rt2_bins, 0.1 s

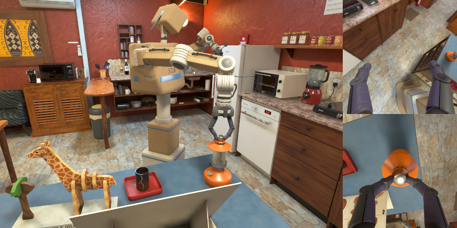R 505 -418 231, -1 0 -100, 88 47 -1, 22, tips 0 -20 146, 0 19 146. L 364 330 473, 65 -20 -73, -10 -98 18, 126, tips 0 75 146, 0 -74 147. Base. Camera 669 -1259 614, -41 86 -32, 90 43 0

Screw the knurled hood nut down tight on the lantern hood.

0 128 128 128 128 128 84 240 128 128 128 128 128 128 128 128 128 128 128 128 0 128 128 128 128 128 128 128 128 128
